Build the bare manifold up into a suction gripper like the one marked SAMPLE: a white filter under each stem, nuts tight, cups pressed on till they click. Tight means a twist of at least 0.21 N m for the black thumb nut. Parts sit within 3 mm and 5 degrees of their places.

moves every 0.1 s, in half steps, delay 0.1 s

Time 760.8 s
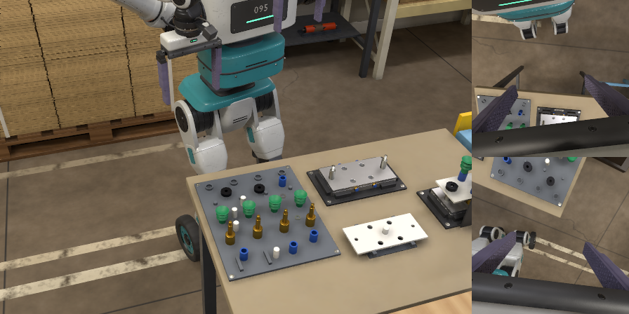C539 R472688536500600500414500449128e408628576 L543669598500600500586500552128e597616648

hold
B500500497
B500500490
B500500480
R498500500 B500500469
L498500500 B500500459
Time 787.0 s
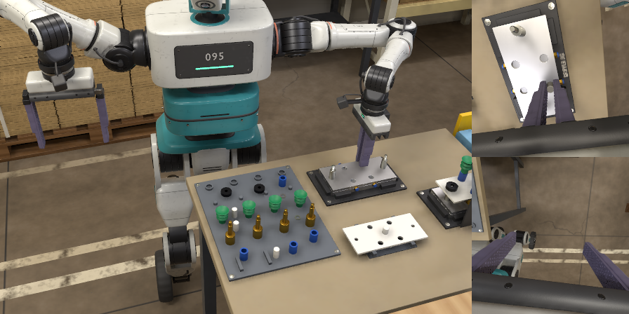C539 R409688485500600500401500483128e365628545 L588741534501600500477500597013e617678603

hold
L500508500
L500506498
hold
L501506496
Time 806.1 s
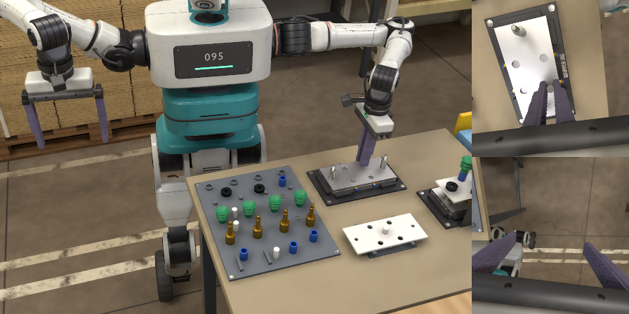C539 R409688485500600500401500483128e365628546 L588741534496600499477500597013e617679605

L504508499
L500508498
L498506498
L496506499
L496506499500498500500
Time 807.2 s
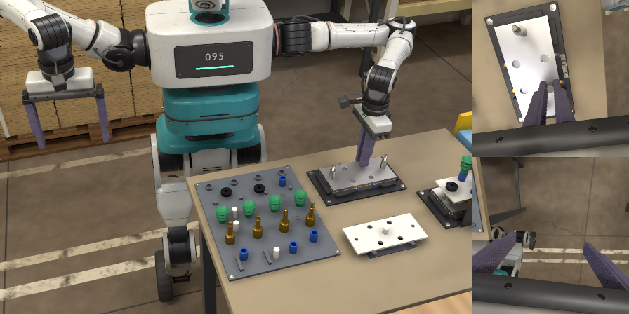C539 R409688485500600500401500483128e365628545 L588741534498600500475500597013e617678604

L497506493
L499506494
L500506492
L498506491
L498506489
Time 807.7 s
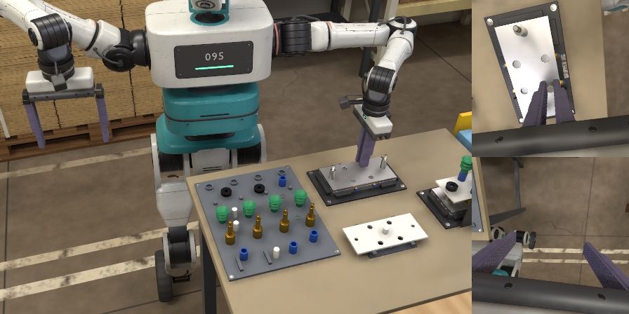C539 R409688486500600500401500483128e365628545 L588741534498600501475499597013e617677603

L496506487
hold
L496504489
hold
L495504493
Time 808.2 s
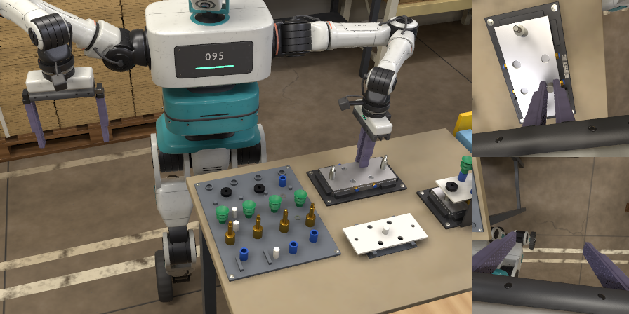C539 R409688486500600500401500483128e365628545 L588741533499600502475498597013e618676601

L497504495
L498504498
L500504500
L500504502
L502506502
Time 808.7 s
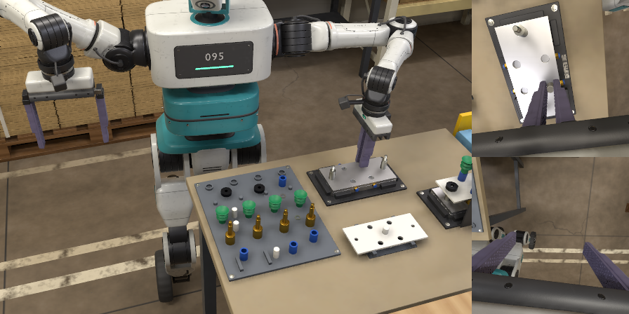C539 R409688485500600500401500483128e365628546 L588741533498600500475500597013e617678603

hold
hold
L500506502
L498506502
L496506501
hold
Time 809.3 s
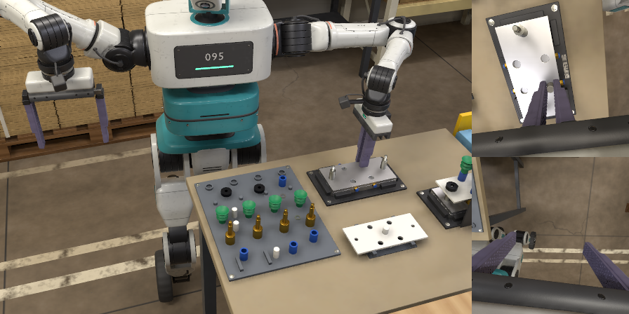C539 R409688485500600500401500483128e365628545 L588741533498600499475500597013e617678603

L493506503
L489506502
hold
L489506504
L487506505
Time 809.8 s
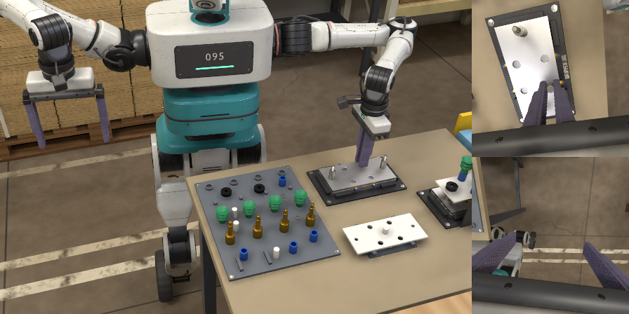C539 R409688485500600500401500483128e365628545 L588741533499600499475501597013e617677603

L485506505
hold
L487506505
L491506504501500506500
L495506503
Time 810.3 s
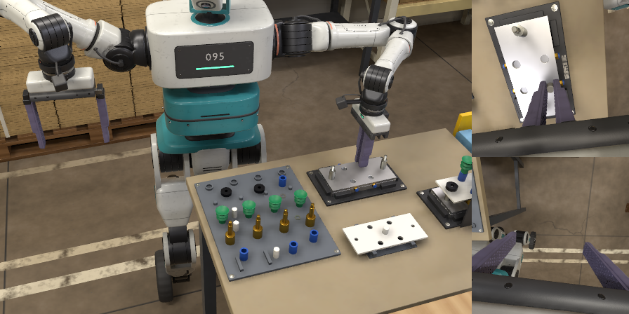C539 R410688485500600500401500483128e365628545 L588741534500600499475501597013e617677603

L498506502
L502506502
L502508500
L504506501
hold
